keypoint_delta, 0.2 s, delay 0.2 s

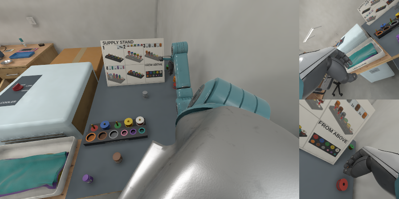R 139 416 651, 0 100 -1, 11 1 99, 0, tips 15 39 124, 21 53 126, 4 55 125. L -412 376 -88, -10 97 22, 40 25 -88, 32, tips 15 -23 124, 21 -70 125, 4 -70 125. Base. Head -59 46. Camera 523, 0 72 70, 100 0 0

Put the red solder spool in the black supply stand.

R513506493496500464506500535t500480500i500522500m500519500 L500500500499499504502501496t500501500i499499500m500500500 B500500500 E500500
